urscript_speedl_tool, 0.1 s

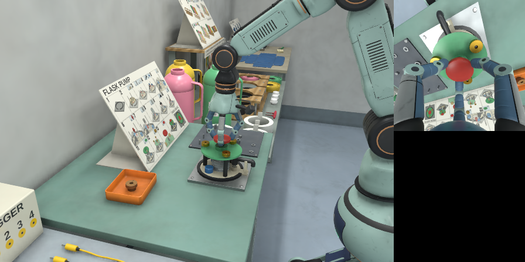R 85 444 937, -1 100 0, -94 -1 -33, 47, tips 0 -31 146, 28 16 146, -28 16 146. Base. Camera 568, 1 41 91, 100 -1 0

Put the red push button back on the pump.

speedl(in_tool([0.000, -0.001, -0.020, 0.00, 0.00, 0.00]), a=5)
rq_move(197)
set_thumb([0.000, 0.000, 0.000])
set_index([0.000, 0.000, 0.000])
set_middle([0.000, 0.000, 0.000])
set_base([0.000, 0.000, 0.00])
